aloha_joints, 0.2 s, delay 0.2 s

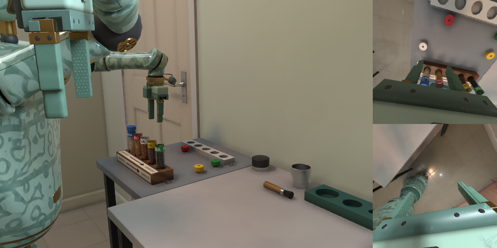R joints 122 -14 64 103 0 148 19, 347 -453 1192, 0 0 -100, 0 -100 0, 110. L joints 126 86 -115 111 132 -113 92, 394 451 953, -6 -3 -100, 51 -86 -1, 56. Torso joints 272. Base. Camera 466 -880 1261, 3 97 -25, 100 -4 -3
[2.194, 1.505, -2.001, 1.943, 2.299, -1.972, 1.610, 0.51, 2.126, -0.240, 1.125, 1.797, -0.003, 2.589, 0.338, 1.00, 0.272, 0.000, 0.000, 0.000]

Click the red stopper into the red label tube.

[2.064, 1.221, -2.108, 1.490, 2.286, -1.702, 1.256, 0.51, 2.127, -0.240, 1.125, 1.797, -0.004, 2.589, 0.338, 1.00, 0.272, 0.000, 0.000, 0.000]
